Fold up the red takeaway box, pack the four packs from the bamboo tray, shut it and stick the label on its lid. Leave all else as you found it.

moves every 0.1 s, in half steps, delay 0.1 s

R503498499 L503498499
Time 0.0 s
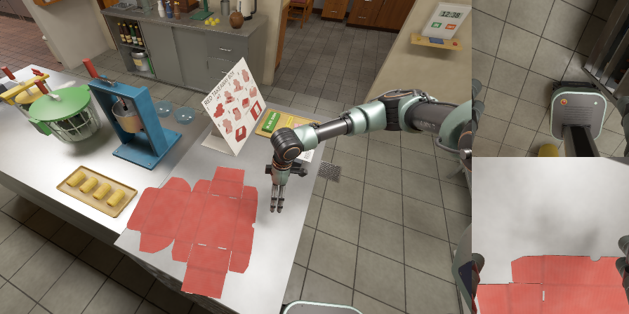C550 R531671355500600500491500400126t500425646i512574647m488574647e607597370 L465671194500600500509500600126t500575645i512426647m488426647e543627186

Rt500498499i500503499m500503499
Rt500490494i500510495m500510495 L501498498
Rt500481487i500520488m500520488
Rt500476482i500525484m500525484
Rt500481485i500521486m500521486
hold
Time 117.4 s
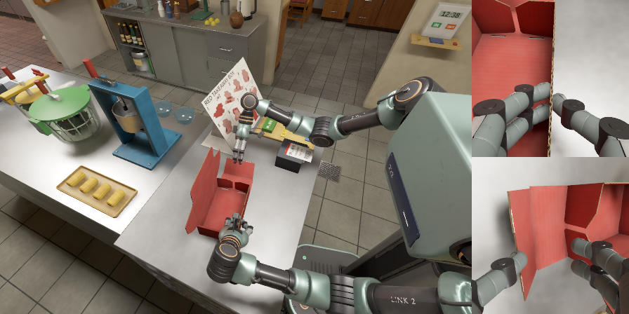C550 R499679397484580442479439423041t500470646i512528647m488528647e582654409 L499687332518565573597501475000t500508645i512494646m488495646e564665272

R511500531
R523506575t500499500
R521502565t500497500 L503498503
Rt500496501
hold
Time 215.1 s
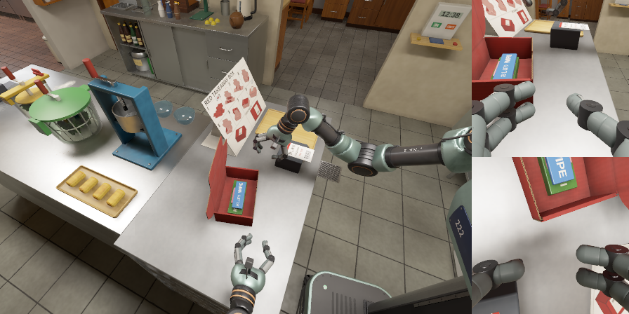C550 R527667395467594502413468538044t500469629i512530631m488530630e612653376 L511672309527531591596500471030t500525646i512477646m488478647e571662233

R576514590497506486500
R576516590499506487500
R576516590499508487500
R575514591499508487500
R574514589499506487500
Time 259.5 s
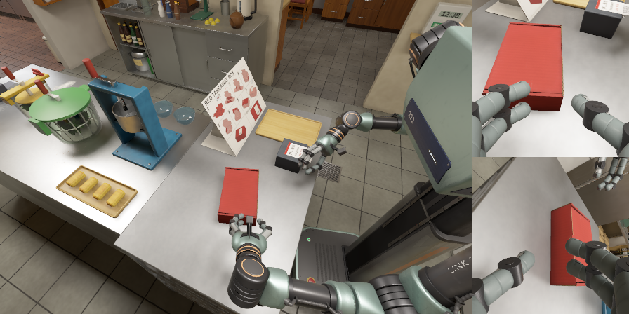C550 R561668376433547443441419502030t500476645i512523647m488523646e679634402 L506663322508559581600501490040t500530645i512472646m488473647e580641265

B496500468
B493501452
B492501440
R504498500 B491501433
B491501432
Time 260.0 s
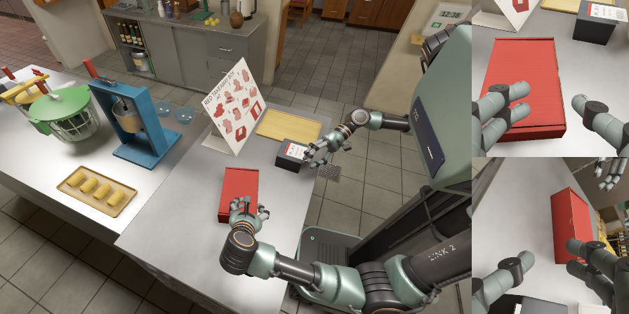C550 R567668384427548450442419508030t500476645i512523647m488523646e690634395 L507663336516559579598500479040t500530645i512472646m488473647e573641273

B492501434
B493501441
B494501451
B495500467
B498500485
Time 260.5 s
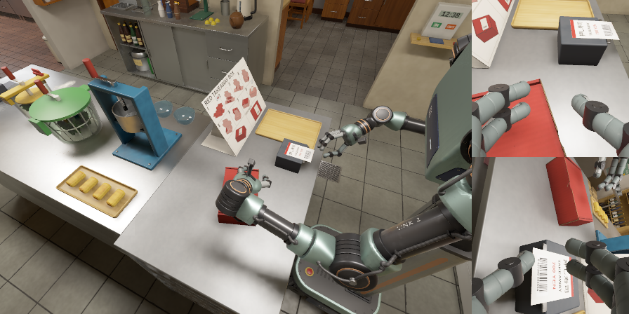C550 R585668399417547470446419522030t500476645i512523647m488523646e705634381 L515663367536559573590500455040t500530645i512472646m488473647e563641288

hold
hold
R494522500505500513500t500502500i500497500m500498500 B500500500
R491544501513500527500t500504500i500495500m500496500
R493556501515502532500t500504500i500495500
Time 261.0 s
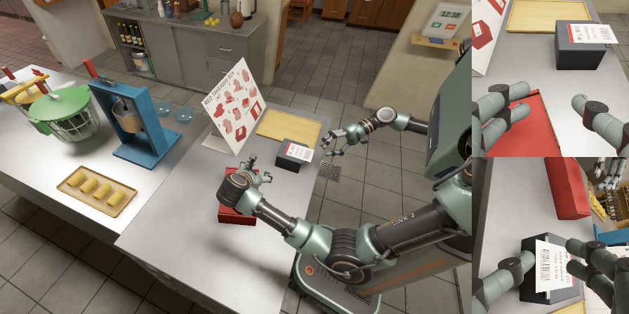C550 R587668400416547473447419523030t500476645i512523647m488523646e706634378 L516663370538559572588500453040t500530645i512472646m488473647e562640290

R491552505515502532500t500504500i500495500m500496500
R478544511515502528500t500504500i500495500m500496500
R468530515511502522500t500504500i500495500m500496500
R460516518507500514500t500504500i500495500m500496500
R463506517505500509500t500504500i500494500m500496500
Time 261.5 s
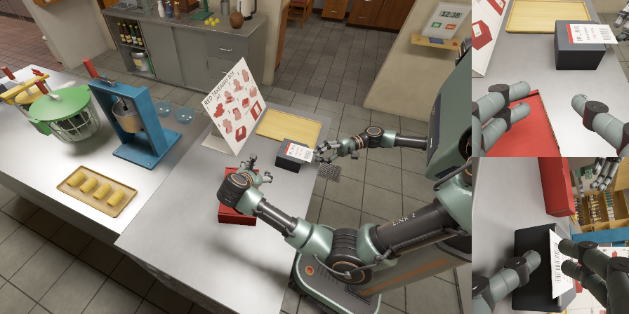C550 R581682402405524479473405513017t500482645i512515647m488517646e700637377 L516663370538559572588501453040t500530645i512472646m488473647e562641290

R478500511t500504500i500494500m500496500
Rt500504500i500494499m500496500
R503498499t500504500i500494499m500496500
Rt500504500i500495500m500496500
Rt500504500m500496500
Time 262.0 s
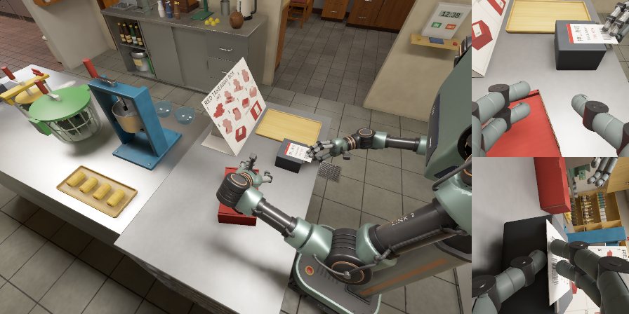C550 R576683405404521479477403511005t500488645i512507646m488512646e695640379 L516663371538559572588501453040t500530645i512472646m488473647e563641290

Rt500504500i500501500m500495500
R502498501t500504500m500501500
R503490499504500506500t500502499i500496498m500498499
R505478498506500511500t500504498i500493498m500495498
R509458495t500506496i500490496m500493497
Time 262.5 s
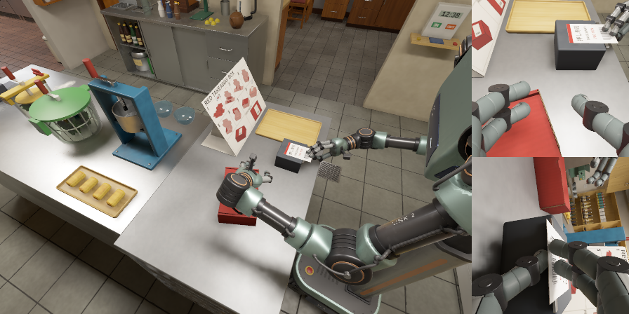C550 R576682405404520479478403510000t500492646i512507647m488510647e695640379 L516663371538559572588500453040t500530645i512472646m488473647e563641290

R516440493t500505498i500494498m500497499
R524428488
R535426484t500505498m500497499
R550434477
R558450474
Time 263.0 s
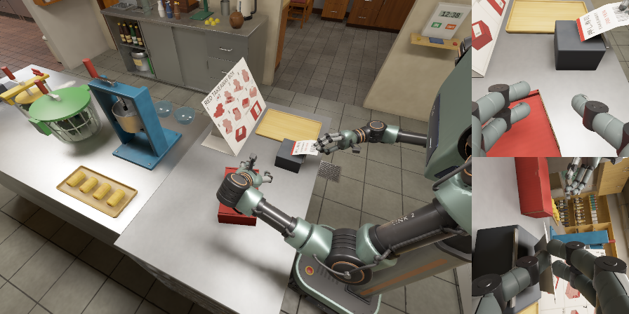C550 R581667403404517480481402508000t500492645i512505647m488508646e703635376 L516663371538559572588501453040t500530645i512472646m488473647e563641290

R541470480t500506497i500494498m500496498
Rt500505498m500497499
R502498501i500495498
hold
hold
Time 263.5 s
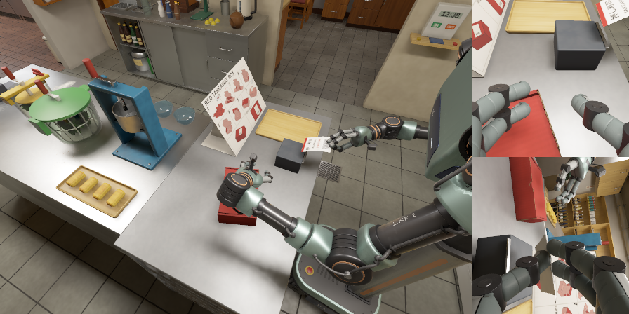C550 R589660399404517480481402508000t500492645i512505647m488508646e712628374 L516663370538559572588501453040t500530645i512472646m488473647e562641290

hold
hold
B500500503
B500500512
B500500525
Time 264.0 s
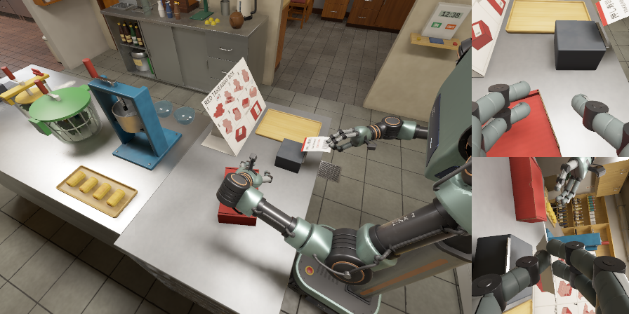C550 R588660399404517479481402508000t500492645i512505647m488508646e712628375 L516663370538559572588501453040t500530645i512472646m488473647e563641290

B501500539
B501499550
B501499561
B501499569
B501500574
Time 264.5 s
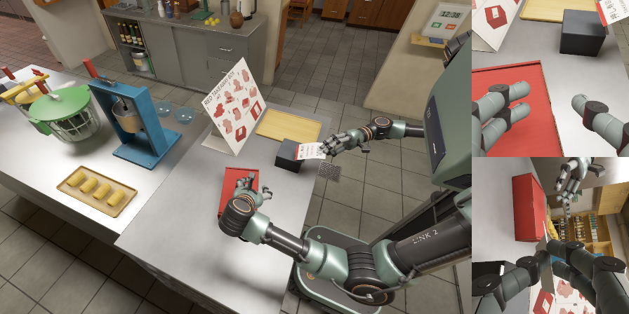C550 R579660390408517465480402505000t500492645i512505647m488508646e705628385 L512663351526559577594500467040t500530645i512472646m488473647e570641279

B501500578
B501499575
B501499574
B501499568
B501500562
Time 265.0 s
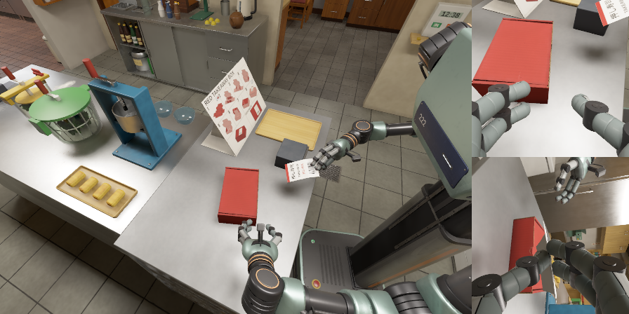C550 R567660370421517441480402499000t500492645i512505647m488508646e690628400 L513663314504559581600500494040t500530645i512472646m488473647e589641261

B501500552
B501500541
B501499529
B500500515
hold
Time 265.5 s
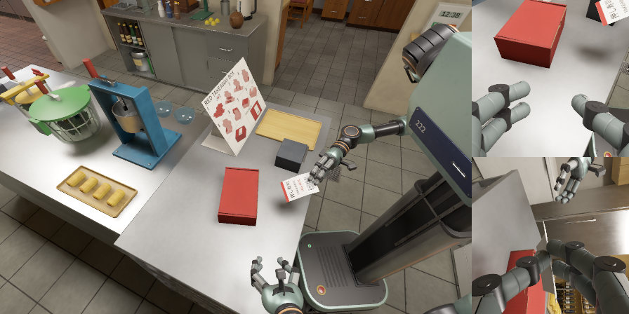C550 R562660356433517428480402496000t500492645i512505647m488508646e677628407 L519663291490559580599501512040t500530645i512472646m488473647e603641252

hold
hold
hold
R495500502500502500500
R463500511501508498500
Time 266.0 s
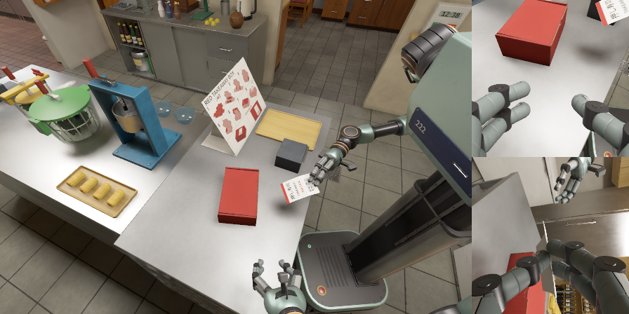C550 R562660356433517427480402496000t500492645i512505647m488508646e677628407 L520663290489559580599501513040t500530645i512472646m488473647e604641252

R428502518499514497500
R407504522499518497500
R403504525500520496500
R406502524502522496500m500496498
R410502524502520496500t500506497i500494498m500495498
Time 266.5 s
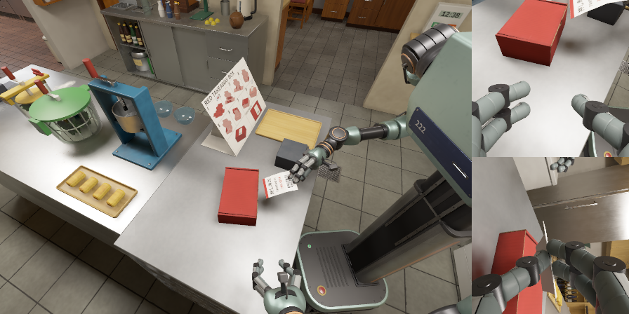C550 R543661360425518436477403499000t500492645i512505647m488508646e665637406 L519663290489559580599501513040t500530645i512472646m488473647e604641252

R408502523500520496500t500507497m500494498
R408504523500520496500
R408504525500522496500i500493497
R413504523500520496500m500495498
R449500514501512498500
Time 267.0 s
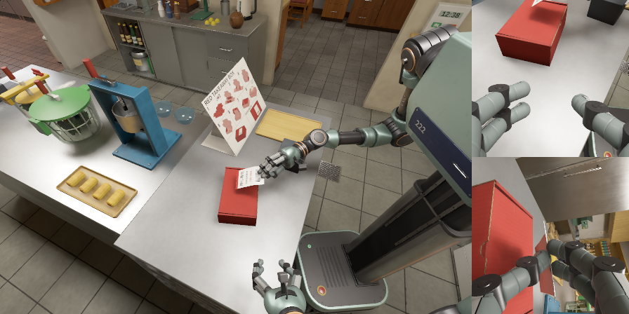C550 R518662366416521451474404503000t500492645i512504647m488507646e646646402 L520663290489559580599501513040t500530645i512472646m488473647e604641252

R482498506
Rt500506497i500494497m500496498
Rt500505498i500495498m500497499
hold
hold
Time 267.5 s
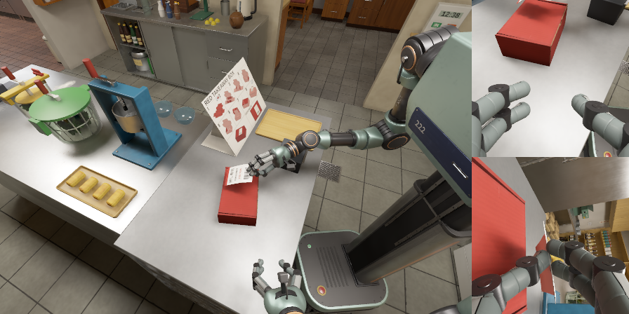C550 R511663368413522456473404505000t500492645i512504647m488507646e641648401 L520663290489559580599501513040t500530645i512472646m488473647e604641252

R500500500
R500500500
hold
hold
R503512499499502497500
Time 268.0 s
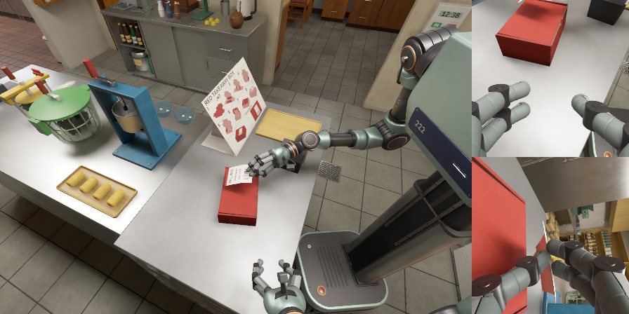C550 R510663368413522456473404504000t500492645i512504647m488507646e641648400 L519663290489559580599501513040t500530645i512472646m488473647e604641252

R502526496498504495500
R502530496498506495500
R503526497499504493500
R507524499499502491500
R511522500497500490500
